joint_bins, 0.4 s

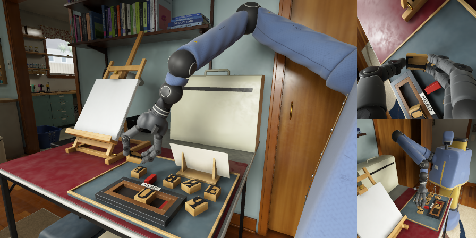R joints 124 5 -115 117 -49 -9 -48, 673 220 97, 42 30 -86, -25 -87 -42, 46, tips 0 -35 176, 15 34 178, -15 34 178. Torso joints 405. Base. Camera 56 525 361, 76 -62 -20, -63 -77 0

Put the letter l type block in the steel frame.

135 99 134 102 128 192 41 53 128 128 128 128 128 128 128 128 128 128 128 128 128
